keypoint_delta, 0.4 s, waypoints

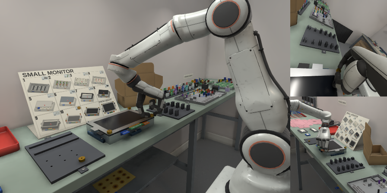R 28 300 767, 4 100 2, 96 -4 28, 4, tips 25 49 154, 25 84 157, 9 64 89, -14 60 80, -31 60 72. Base. Camera 339, 0 25 97, 100 2 0

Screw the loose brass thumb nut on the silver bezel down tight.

R497501504507500506496500475t500499500i500501500m500500500r500499500l501500500 B500500500
